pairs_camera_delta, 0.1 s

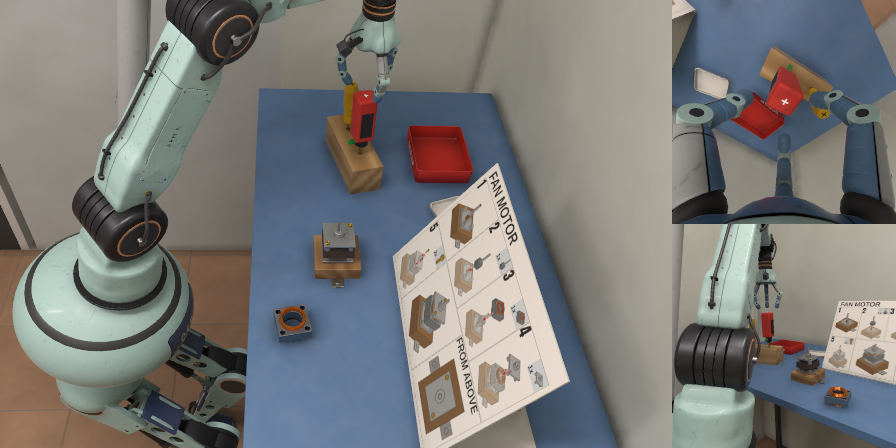R 66 -282 1256, -7 66 75, -30 -73 62, 70, tips 0 -47 147, 36 21 147, -35 20 147. Base. Camera 998, 7 -67 -74

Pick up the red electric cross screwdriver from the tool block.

position x=+1 y=+0 z=+1 rotation rx=-0.2 ry=-0.3 rz=+0.2 grip=-14 thumb thumb_x=+0 thumb_y=+5 thumb_z=+0 index index_x=-6 index_y=-3 index_z=-1 middle middle_x=+6 middle_y=-3 middle_z=-1 | base forward=+0 left=+0 turn_left=+0.0
